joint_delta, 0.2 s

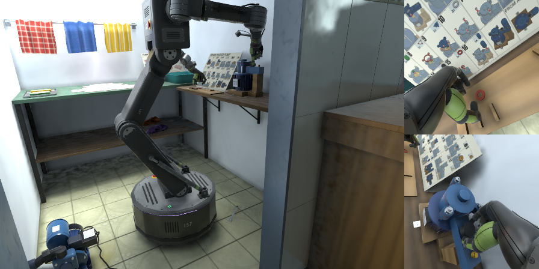R joints 81 20 -87 79 77 -51 6, 561 26 958, 1 -1 -100, 58 81 -1, 20, tips 15 21 125, 15 70 125, 6 43 74, -10 40 66, -22 39 59. L joints 28 87 -71 103 26 -24 70, 380 479 792, -1 1 -100, -99 -15 0, 23, tips 16 -21 106, 17 -73 107, 6 -44 74, -10 -41 66, -21 -39 60. Torso joints 456. Base. Camera -316 -1296 1027, 35 88 -32, 93 -38 -3

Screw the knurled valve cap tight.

R502500495508479501547483t500510498i501493498m501501497r500500497l501501497 L500500500500499500501500t500500500i500500500m500500500r500500500l500500500 B500500500
